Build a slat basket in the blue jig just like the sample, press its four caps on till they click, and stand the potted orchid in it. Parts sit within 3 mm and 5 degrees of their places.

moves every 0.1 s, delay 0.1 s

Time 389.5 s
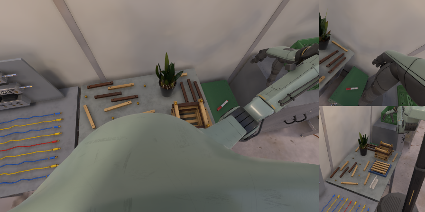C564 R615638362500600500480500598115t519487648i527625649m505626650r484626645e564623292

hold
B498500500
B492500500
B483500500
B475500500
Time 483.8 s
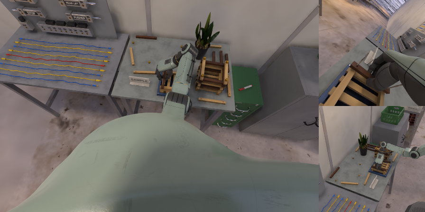C564 R503701399498600503401498515012t520540649i531571649m508572650r486551568e513636315

hold
R500498499502500500500
R500498499503500500500
R500498499504500500500
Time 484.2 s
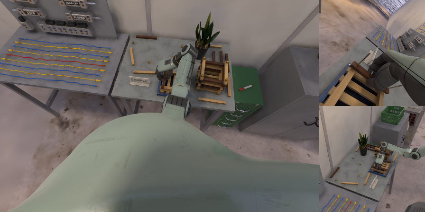C564 R503701398499600505401498515012t520540649i531571649m507572650r486551568e513638313

R500497499504501499500
R500498499503501499500
R499499499503500499500
R500498500503500500500
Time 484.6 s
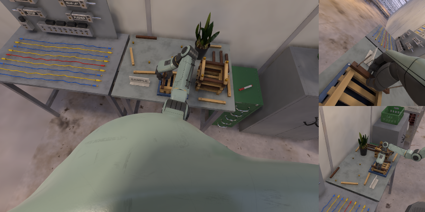C564 R503700399500599511401498516012t520540649i531571649m507571649r486551568e512641310

R500498499503500500500
hold
hold
hold
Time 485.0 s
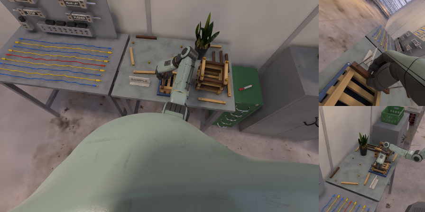C564 R503699398500599515401498516012t520540649i531571649m507571649r486551568e512643307

R500497500
R500494500
R500493500
R500494500
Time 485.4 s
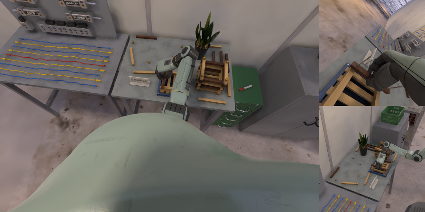C564 R503698398500599515401498516012t520540649i531571649m507571649r486551568e512643307

R500496500
hold
Rt501525491i498489496
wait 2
R500494500
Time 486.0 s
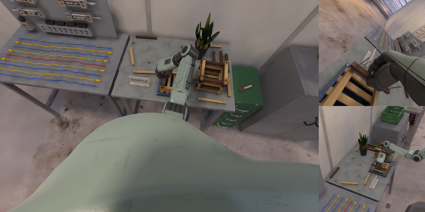C564 R503696398500599515401498516012t520540649i531571649m507571649r486551568e512643307

R500489500
R500487500
R500489500
R500493500
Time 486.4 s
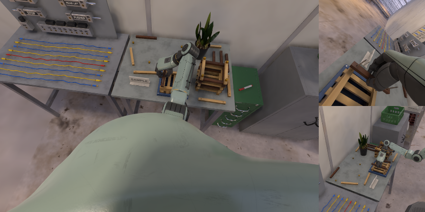C564 R503693398500599515401498516012t519540649i531571649m507571649r486551568e512643308

hold
hold
hold
R500492500
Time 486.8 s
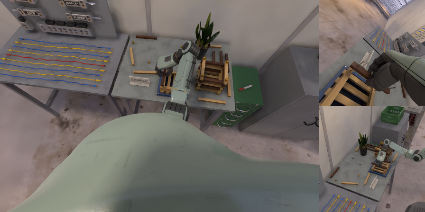C564 R503691398500599515401498516012t519540649i531571649m507571649r486551568e512643308

R500483500
R500479500
R500479500
R500479500
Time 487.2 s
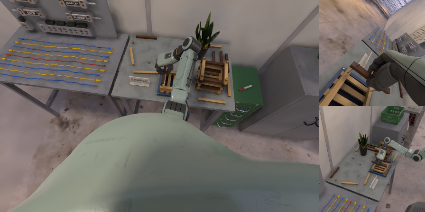C564 R503685398500599515401498516012t519540649i531571649m507571649r486551568e512642308

R500480500
R500483500
R500487500
R500493500
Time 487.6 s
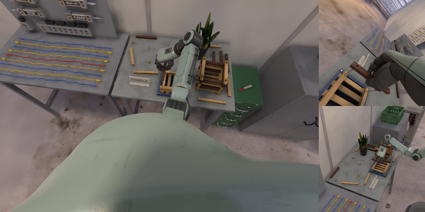C564 R503676398500599515401498516012t519540649i531571649m507571649r486551568e512641310

hold
hold
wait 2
R486504501
R471509501500501500500
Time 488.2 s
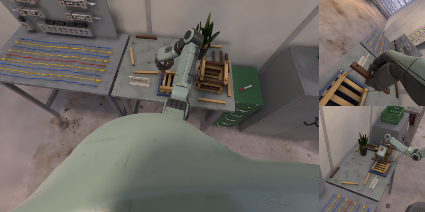C564 R503675398500599515401498516012t519540649i531571649m507571649r486551568e512640310

R459513502499502500500
R452514503500503500500
R449516502500503500500
R449516502500503500500
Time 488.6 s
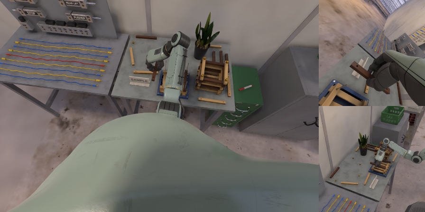C564 R487680399501599514402498518012t519540649i531571649m507571649r486551568e505643308

R449515502500503501500
R450515503
R449516503501502501500
R449516503501503500500
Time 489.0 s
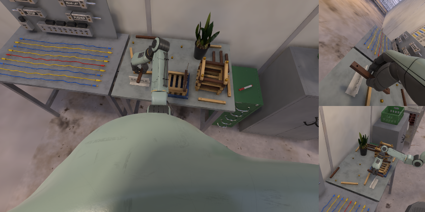C564 R464687400501599513402498522012t519540649i531571649m507571649r486551568e495645307

R450516502500503500500
R452516502500503501500
R458518502501503501500
R467519502501504501500
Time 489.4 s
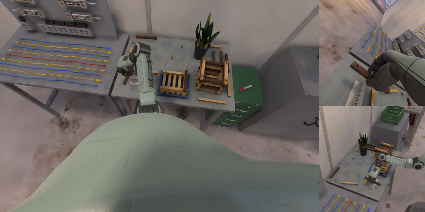C564 R445693401502599512403499526012t519540649i531571649m507571649r486551568e486645306

R478518502501504501500
R486516501501503501500
R492515501500503501500
R494515500500503500500
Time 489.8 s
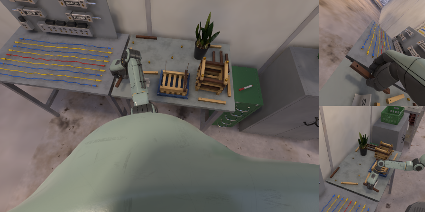C564 R431703402502599512405498532012t519540649i531571649m507571649r486551568e481644306

R495516500500503500500
R497517500500504501500
R498517500500504501500
R499516500500503500500
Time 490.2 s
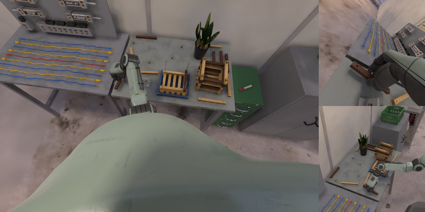C564 R429709402502599511407498536012t519540649i531571649m507571649r486551568e480644306

R500515500501503500500
R500513500501503500500
R500508499
Rt500524492
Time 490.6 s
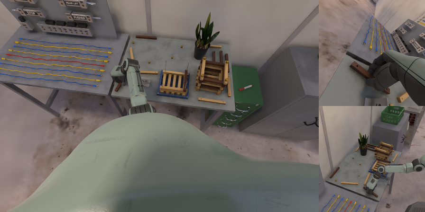C564 R429716402502599511409498541012t519540649i531571649m507571649r486551568e479644306

hold
hold
Rt500513496i499494498m500493497
Rt500501500i500501500m500499500
Rt500499500m500501500
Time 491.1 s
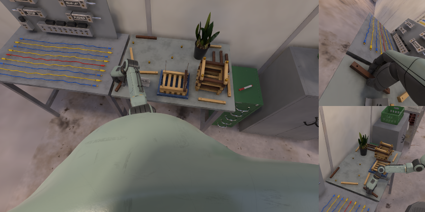C564 R429717402503599512409498541012t519540649i531571649m507571649r486551568e479645306

hold
Rt500499500i500500499m500500499
Rt500498500i500501500m500500499
Rt500494500i500505500m500504500r500500501
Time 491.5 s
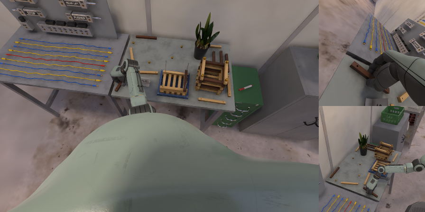C564 R429717402503599512409498541015t519539649i531573650m507574650r486551568e479644306

Rt500489500i500510501m500509500r500498505
Rt500486500i500512500m500511500r500499506
Rt501487500i499511500m501507500r500499506
Ri499508500m501502500r500499506
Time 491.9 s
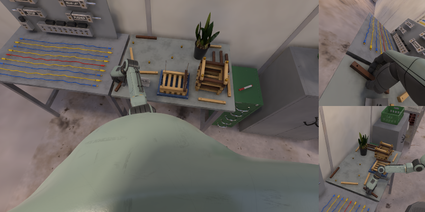C564 R429717402503599512409497541027t519533648i531579650m507580650r486550571e479645306

Rt501495500i500502500r500499506
Rt500501500i500497500r500499505
Rt501507500i500498500m500498500r500500502
Rt501516498i500495499m499495498r500500497
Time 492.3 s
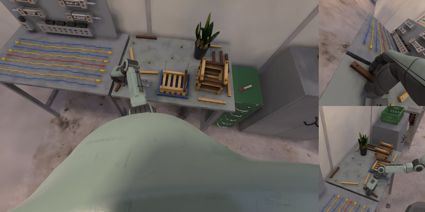C564 R429717402503599512409498541042t519524648i530588650m508584649r486549579e479644306

Rt502524495i499492498m499491497
R499497500500504500500t502521495i499491498m499491497r500500496
R499491500500511500500t499490502i501501501m500505502r500499503
R500484500499517501500t498482504i501504502m501508503
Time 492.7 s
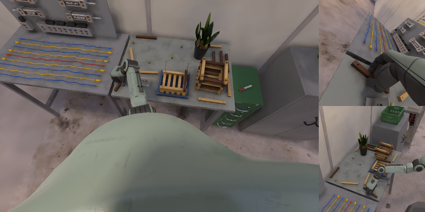C564 R429717402503599511409498542018t521542645i530581648m508577647r486549576e479645305

R500479500499522501500t498480504i501505502m501509503r500500504
R500476501500525500500t500493502i500501501m501503501
R500477500500525500500t501500500
R504478500499526500500t500503499m500498499
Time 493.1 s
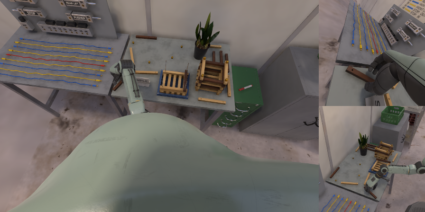C564 R429708402505599509428497570040t519525649i531584650m508585650r486548580e478650298

R510479501499526500500
R518482501500525500500t500501500
R526485500500526500500
R535486500499526500500
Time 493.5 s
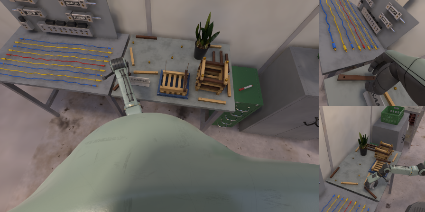C564 R432700402507600506456498590036t519528648i531583650m508584650r486549580e477652293

R542488500499526499500
R546491500499526499500
R547491500499526500500
R547490501500525500500
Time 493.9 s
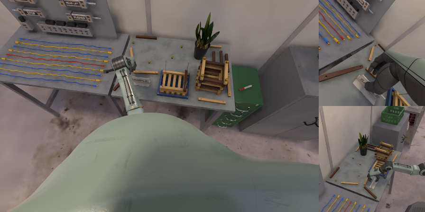C564 R448694402507600503494498600035t520529649i531583650m508584650r486549580e479654291

R547490500500525499500
R548491500499526499500
R548491500499526500500
R548490501499526500500
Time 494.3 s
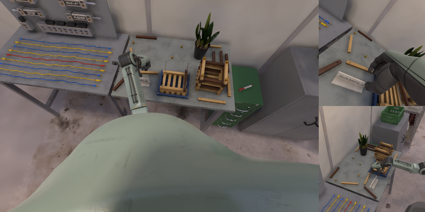C564 R471689402506600499537498593035t520529649i531583650m508584650r486549580e482653292

R548490501499526500500
R548490500499526499500
R548490499500526499500
R548491499500526500500
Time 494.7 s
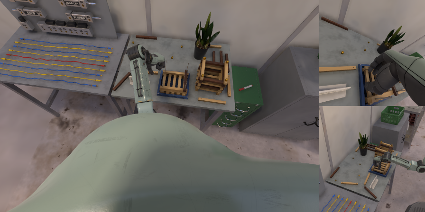C564 R492685402504600497571499571035t520529649i531583650m508584650r486549580e486651298

R548491500500525500500
R547490500499525500500
R547490500499526500500
R548490500500526500500
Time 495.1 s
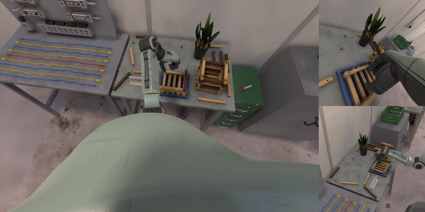C564 R513681402502600496592500538035t520529649i531583650m508584650r486549580e491646305

R548490500500526499500
R544496500500524500500
R538506499500520500500
R527518499500514500500
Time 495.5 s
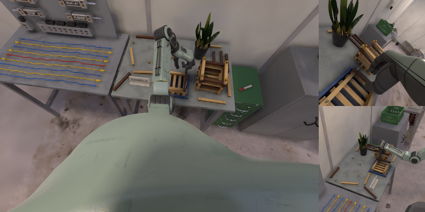C564 R533677402500600497600500500035t520529649i531583650m508584650r486549580e498638316

R513527500500507499500
R503528500
R499522500
R499513500500500500500
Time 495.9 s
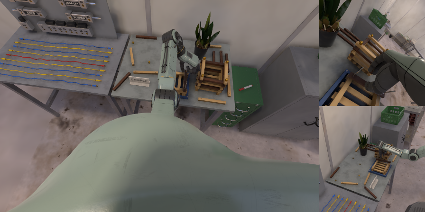C564 R540686402499600496599500486035t520529649i531583650m508584650r486549580e501635319

hold
hold
R500500500
hold
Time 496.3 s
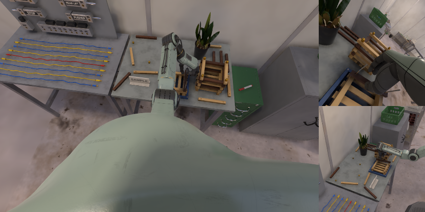C564 R540691402500600496599500486035t520529649i531583650m508584650r486549580e502634319

hold
R500511500
R500522499
R500524499
